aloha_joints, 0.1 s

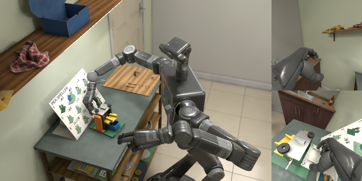R joints 84 59 -100 81 127 -54 -40, 477 -278 110, -25 17 -95, 63 78 -2, 42, tips 15 8 125, 15 87 125, 6 43 74, -10 40 66, -22 39 59. L joints 84 118 -48 123 -70 40 -141, 334 420 508, 61 -45 -66, -80 -35 -50, 61, tips 15 -8 124, 24 -85 125, 6 -85 125, -10 -40 66, -21 -39 59. Torso joints 368. Base. Camera 406 1268 1382, -11 -80 -59, -99 16 -3
[1.459, 2.068, -0.846, 2.144, -1.215, 0.706, -2.459, 0.64, 0.015, -0.008, 0.124, 0.024, -0.085, 0.125, 0.006, -0.085, 0.125, -0.010, -0.040, 0.066, -0.021, -0.039, 0.059, 1.469, 1.030, -1.752, 1.412, 2.219, -0.937, -0.699, 0.44, 0.015, 0.008, 0.125, 0.015, 0.087, 0.125, 0.006, 0.043, 0.074, -0.010, 0.040, 0.066, -0.022, 0.039, 0.059, 0.368, 0.000, 0.000, 0.000]

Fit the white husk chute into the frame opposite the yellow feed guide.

[1.459, 2.068, -0.846, 2.144, -1.215, 0.706, -2.459, 0.64, 0.015, -0.008, 0.124, 0.024, -0.085, 0.125, 0.006, -0.085, 0.125, -0.010, -0.040, 0.066, -0.021, -0.039, 0.060, 1.474, 1.033, -1.751, 1.415, 2.217, -0.942, -0.694, 0.43, 0.015, 0.008, 0.125, 0.015, 0.085, 0.125, 0.006, 0.044, 0.074, -0.010, 0.040, 0.066, -0.021, 0.039, 0.060, 0.368, 0.000, 0.000, 0.000]
